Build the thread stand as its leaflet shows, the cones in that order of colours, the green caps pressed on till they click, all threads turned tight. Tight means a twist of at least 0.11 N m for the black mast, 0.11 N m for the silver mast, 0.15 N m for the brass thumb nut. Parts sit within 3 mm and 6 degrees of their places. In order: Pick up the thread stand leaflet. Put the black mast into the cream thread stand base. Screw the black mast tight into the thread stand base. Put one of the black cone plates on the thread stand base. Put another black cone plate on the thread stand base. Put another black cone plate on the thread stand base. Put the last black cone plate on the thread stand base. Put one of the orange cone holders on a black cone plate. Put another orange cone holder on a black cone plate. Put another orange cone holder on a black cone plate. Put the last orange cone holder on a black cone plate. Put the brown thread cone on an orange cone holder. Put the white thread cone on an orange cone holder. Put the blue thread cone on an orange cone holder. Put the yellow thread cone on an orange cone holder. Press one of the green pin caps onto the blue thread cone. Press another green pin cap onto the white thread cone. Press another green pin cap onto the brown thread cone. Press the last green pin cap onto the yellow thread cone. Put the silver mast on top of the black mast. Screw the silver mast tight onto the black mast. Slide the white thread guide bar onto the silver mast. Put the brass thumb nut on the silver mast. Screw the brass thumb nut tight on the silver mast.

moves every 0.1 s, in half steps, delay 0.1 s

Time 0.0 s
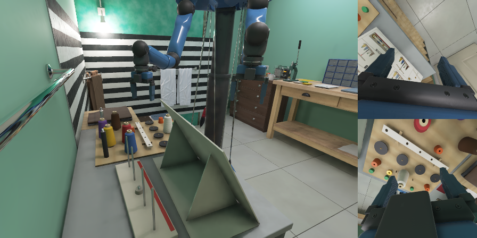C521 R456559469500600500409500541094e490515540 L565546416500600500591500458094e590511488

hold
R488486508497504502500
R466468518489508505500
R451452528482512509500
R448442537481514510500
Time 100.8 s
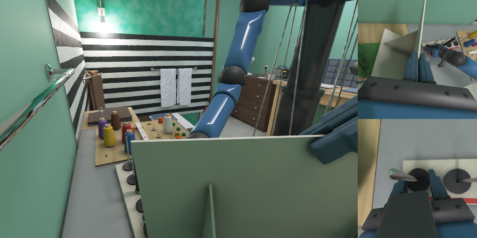C521 R484606331451579463441501581056e549525416 L535526292428569510496482598007e620521344

hold
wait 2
R511478512
R525458523
R529452537
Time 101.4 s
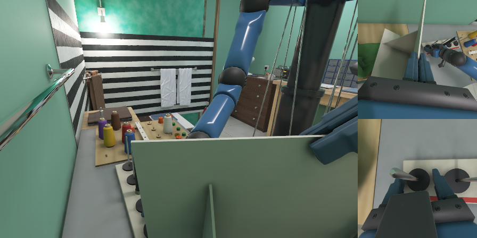C521 R485604332451579463441501581064e551528418 L535526292428569510496482598007e620521344

R523450560500498500500
R516452585500496500500
R507458596500492500500
R502464599500490500500
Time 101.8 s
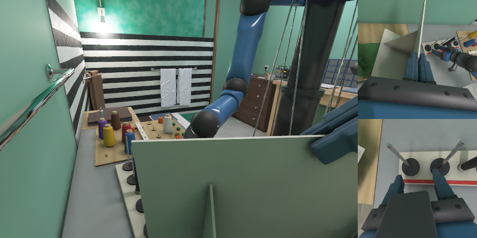C521 R490593345451579462440501580064e559539435 L536525292428568510496482598007e621521344

R501466601500488500500
R499466602502486501500
R499468602502486501500
R501468601500488500500
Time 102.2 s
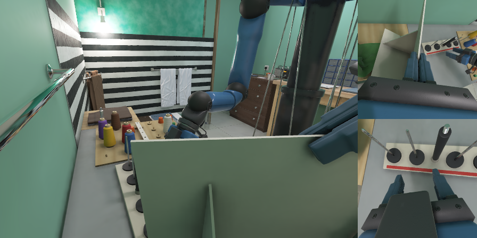C521 R490585367455579458432501574064e567545453 L535526292428569510496482598007e620521344

R501466601500488500500
R499468602502486501500
R499468602502486501500
R501468601500488500500
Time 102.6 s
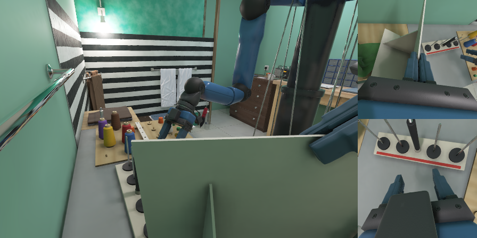C521 R491578389460579453425501566064e576547465 L535525292428569510496482598007e621521344

R501468601501488498500
R499468602503486500500
R499470602502486501500
R499476602500488500500
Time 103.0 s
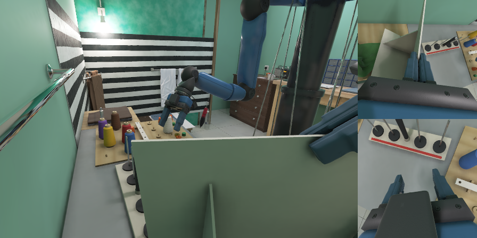C521 R491570411465579450419501558064e583547469 L535525292428569510496482598007e620521344

R500484605501488498500
R498490607502486501500
R497500606502486501500
R497510608501488498500
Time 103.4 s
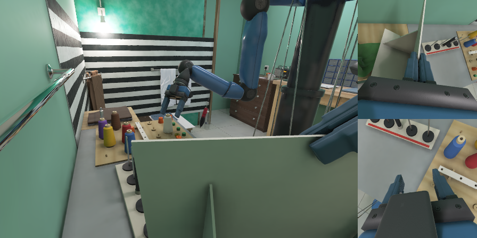C521 R490566434470578446413500549064e584547467 L535525292428569510496482598007e621521344

R497520606501488498500
R495526604501488498500
R495530604501488498500
R497534603502488501500
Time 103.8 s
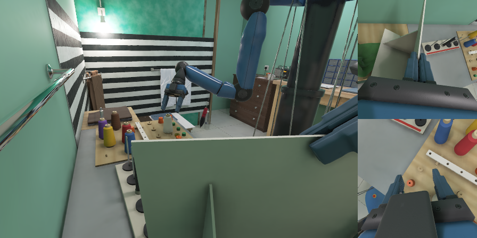C521 R490570457475579443409501541064e577547468 L535525292428569510496482598007e621521344

R497536603502488501500
R497536603503488500500
R497534603501488498500
R497534603501488498500
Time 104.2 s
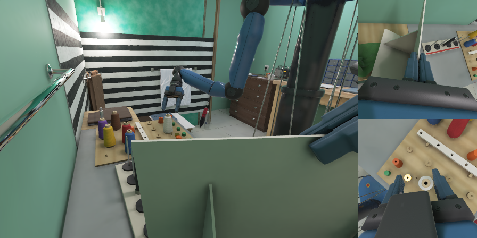C521 R489577479480579442405500532064e568546474 L535525292428569510496482598007e620521344

R497534606503488500500
R497534606503488500500
R497534603500488500500
R498534601500490500500
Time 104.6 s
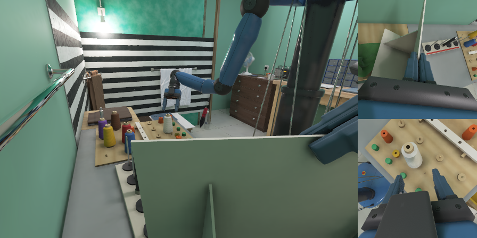C521 R488585502486579440403500523064e557542486 L535525292428569510496482598007e620521344

R497532596503490500500
R498528588503490500500
R498524573503492500500
R499518558503494500500
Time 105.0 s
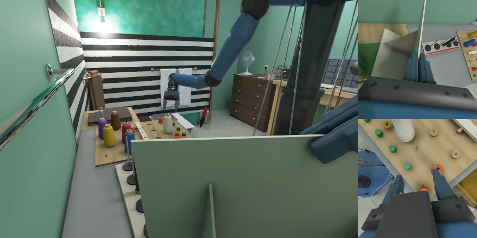C521 R487592523491578438401500514064e546534502 L535525292428569510496482598007e620521344

R500512541503496500500
R499508527502498501500
R500504513502498501500
hold
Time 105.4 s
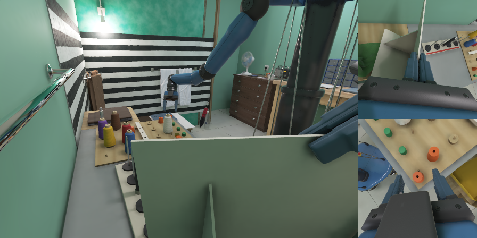C521 R486595533493579439401500511064e541527511 L535525292428569510496482598007e620521344

hold
hold
hold
R501524493500500500480
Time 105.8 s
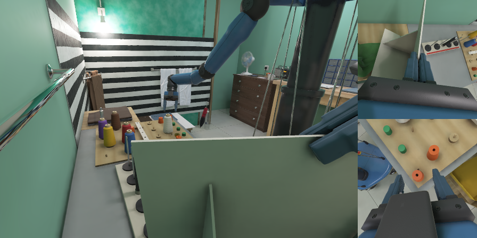C521 R487595533493579439401499510064e541526511 L535525292428569510496482598007e620521344

R501548486
R501550483
R500540487
R501524493
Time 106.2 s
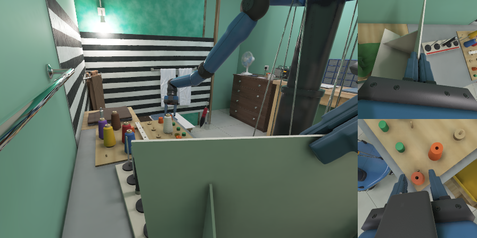C521 R487603530494579439401500510044e539525511 L535525292428569510496482598007e620521344

hold
hold
hold
R500500500500500500460
R500500500500500500460
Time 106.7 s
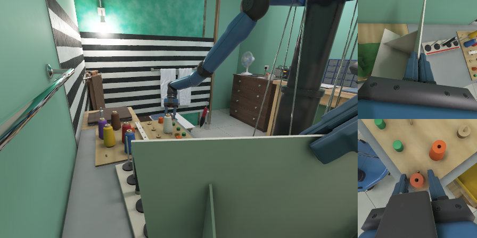C521 R487607529493579439401499510044e538525512 L535525292428569510496482598007e620521344

R500498500500500500460
hold
hold
R502500501500500500468
hold
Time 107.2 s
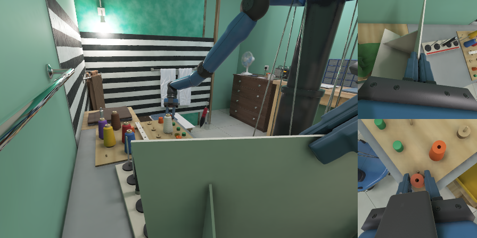C521 R487606529493579439401499510031e539525512 L535525292428569510496482598007e620521344

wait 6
R499500502
hold
hold
R500502500
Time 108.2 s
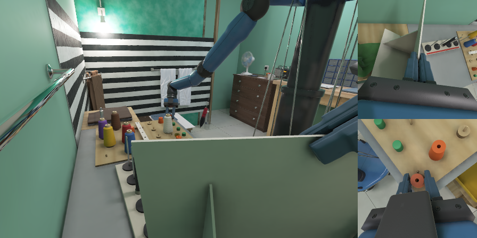C521 R486606529493579439401500510031e538524512 L535525292428569510496482598007e620521344

hold
R500498500
R500478500
R499456494500502500500
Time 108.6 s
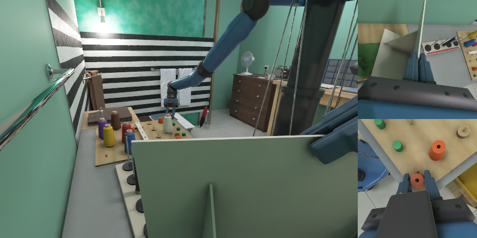C521 R486606529494579439401500510031e538524512 L535525292428569510496482598007e621521344

R492448468500508500500
R487450440498514499500
R485454421497516500500
R481454410497520500500
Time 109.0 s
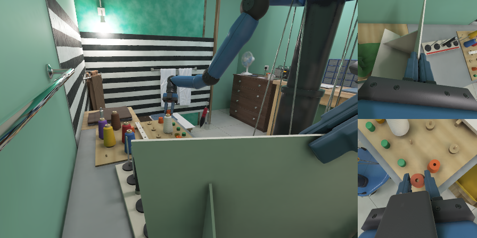C521 R484595521489580441402500518031e545533502 L535525292428569510496482598007e620521344

R477454407497522500500
R479454408499522502500
R479454408499522502500
R477454407497520500500
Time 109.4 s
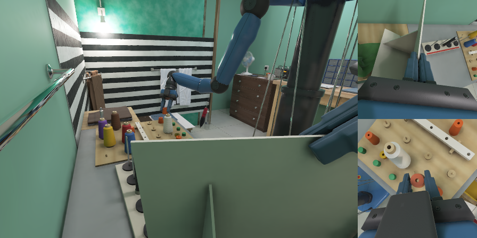C521 R480585500479580444406499534031e554541487 L535525292428569510496482598007e620521344

R477454407497520500500
R479456408497522500500
R479458408497522500500
R477462407499522502500
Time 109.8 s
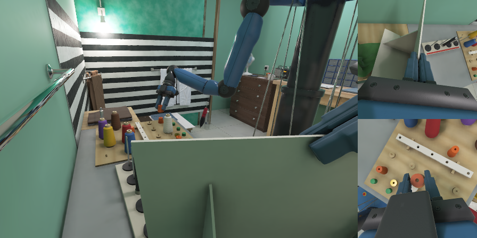C521 R475575480470579447413500549031e561545477 L535525292428569510496482598007e620521344

R476466406499522502500
R476472406499522502500
R474478405499522502500
R473484403499524502500
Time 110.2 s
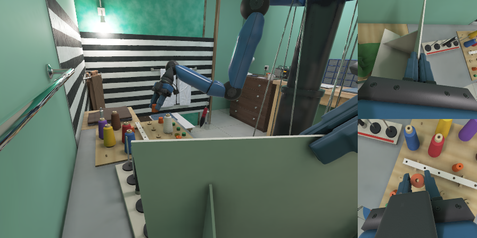C521 R469568458461579453422499563031e566546470 L535525292428569510496482598007e620521344

R473492403499524502500
R473496403500522500500
R473496403498522499500
R473498403497524500500
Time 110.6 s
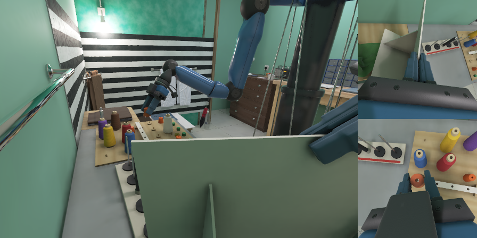C521 R463566436453579461435499576031e566546467 L535525292428569510496482598007e620521344

R470500404499524502500
R470500404500522500500
R472500408500520500500
R474502415500518500500
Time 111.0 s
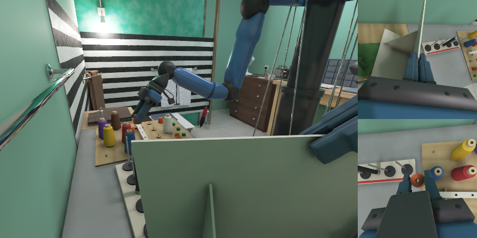C521 R457566414447579469450500586031e560545461 L535525292428569510496482598007e620521344

R475504429500514500500
R480506442500510500500
R484508459
R490506474499502502500
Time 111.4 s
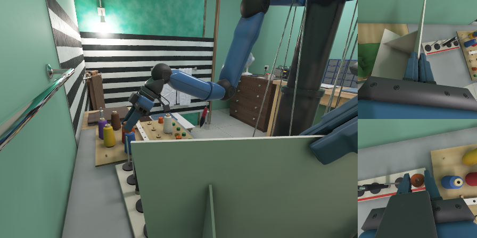C521 R452568399444579475458500591031e552542453 L535526292428569510496482598007e620521344

R494502488
hold
R500498500
hold
hold
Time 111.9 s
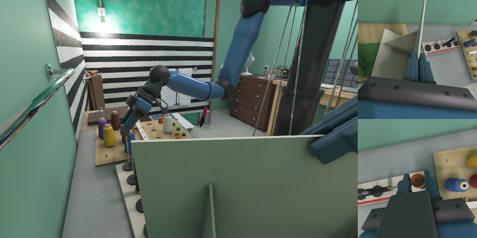C521 R451568396444579475459500591031e551541451 L535525292428569510496482598007e620521344

R503502505
R505506507
R505512504
R503516503
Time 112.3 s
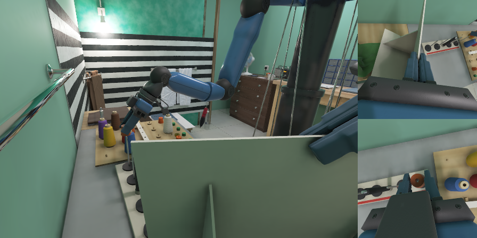C521 R451570397444579475459500591031e551541451 L535526292428569510496482598007e620521344

R502518501
R500520500
R500528500
R502540501
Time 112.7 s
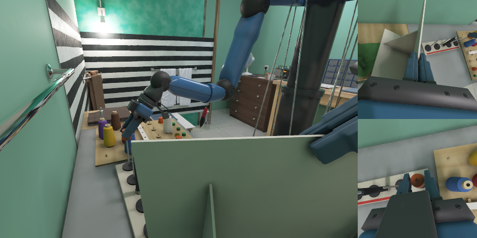C521 R451574397444579475459500591031e552542452 L535525292428569510496482598007e620521344

R500560503
R500578503
R500584503
R502580501
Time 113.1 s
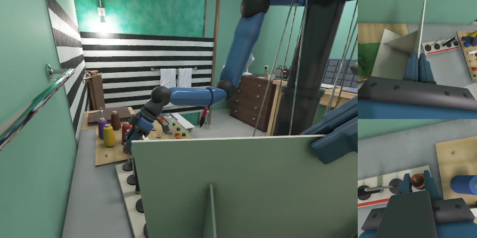C521 R451589397444579475459500591029e553542452 L536525292428569510496482598007e621521344

R502558501
R500536503
R500524503
R502518501
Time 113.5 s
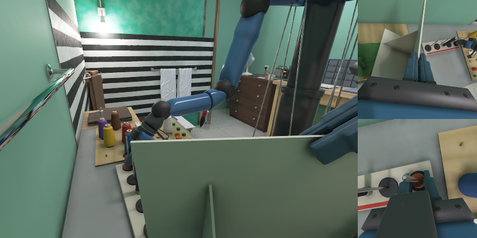C521 R451601397444579475459500591029e552542452 L535526292428569510496482598007e620521344

R500510500
hold
hold
R500500503
